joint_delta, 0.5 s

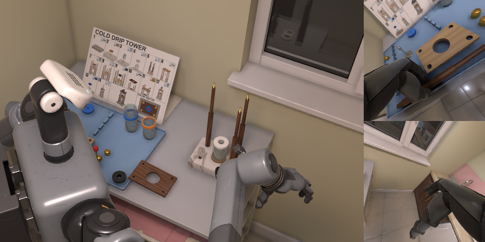R joints 79 94 -65 133 75 -69 64, 542 -224 1279, 0 0 -100, 100 0 0, 96, tips 17 -13 122, 29 106 123, 6 107 125, -18 107 121. L joints -50 21 34 93 53 -47 -11, 34 621 808, -21 -18 -96, -73 -62 28, 23, tips 17 -27 124, 25 -67 125, 6 -67 125, -13 -40 67. Torso joints 809. Base. Camera -14 -780 2315, 30 62 -72, 91 -40 3

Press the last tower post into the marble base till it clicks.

L500500500500499501500489t500494500i499506500m500505500r500500500 B500500500
